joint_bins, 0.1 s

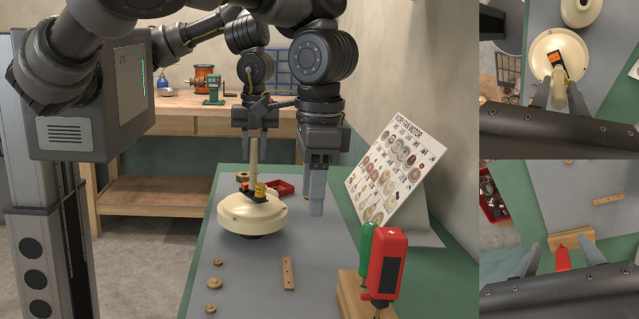R joints 127 42 -127 97 -77 25 138, 530 -376 288, 0 0 -100, -4 100 0, 64. L joints 114 0 -104 109 -69 18 112, 425 1 231, 0 0 -100, 100 5 0, 29. Torso joints 751. Base. Camera 463 -956 539, -7 95 -32, 100 8 2

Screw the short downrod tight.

128 128 128 128 128 128 128 149 130 128 126 129 130 129 173 68 128 128 128 128
